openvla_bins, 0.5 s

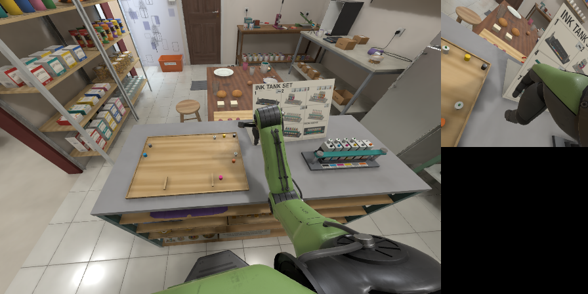R 161 -36 671, 7 69 72, 15 -72 67, 18, tips 15 24 124, 15 70 126, 7 44 74, -10 40 66. Base. Camera 584, 0 -66 -75

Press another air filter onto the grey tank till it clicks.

69 160 143 134 90 104 50 128 128 128 128 128 128 128 128 128 128 128 128 128 128 128
